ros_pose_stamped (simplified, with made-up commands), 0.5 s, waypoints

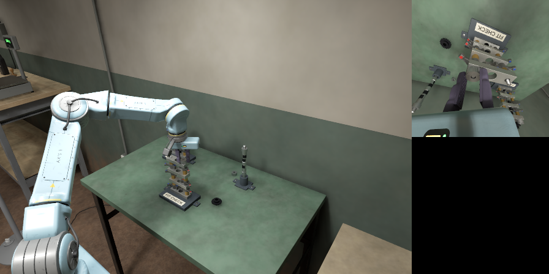R 586 72 203, 1 1 -100, -54 84 0, 24. Base. Camera -26 -592 767, 67 58 -47, 63 -77 -5
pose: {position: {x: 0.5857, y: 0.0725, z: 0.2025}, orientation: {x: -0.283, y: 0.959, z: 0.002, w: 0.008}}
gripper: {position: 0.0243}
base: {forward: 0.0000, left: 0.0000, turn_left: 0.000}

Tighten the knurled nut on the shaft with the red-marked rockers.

pose: {position: {x: 0.5918, y: 0.0743, z: 0.2005}, orientation: {x: -0.054, y: 0.999, z: 0.002, w: 0.005}}
gripper: {position: 0.0000}
base: {forward: 0.0002, left: 0.0000, turn_left: 0.000}
